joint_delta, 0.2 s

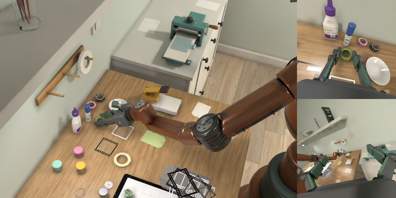R joints 12 26 9 118 -82 70 -38, 466 -115 483, 34 94 -7, 93 -35 -13, 138. L joints 5 52 -25 60 -8 -24 -91, 541 778 29, 61 51 -61, 65 -76 1, 43. Torso joints 505. Camera -513 1108 1260, 63 -34 -70, -42 -91 6

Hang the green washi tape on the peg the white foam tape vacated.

R500500500500500500501500 L473476576544477455541496
